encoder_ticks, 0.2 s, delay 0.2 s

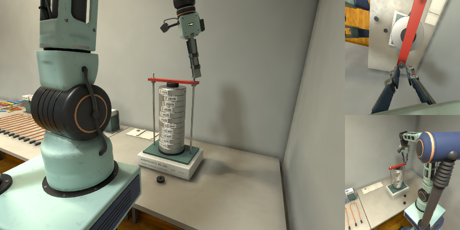R joints 8 4 -5 98 -10 71 56, 452 -146 408, 9 -20 -98, 91 40 0, 21. Torso joints 344. Base. Camera -240 -299 465, 90 31 -31, 33 -94 2
2143,2088,1996,3161,1929,2857,2685,21,344,0,0,2048

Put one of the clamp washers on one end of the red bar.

2143,2090,1996,3182,1927,2835,2690,10,345,0,0,2048
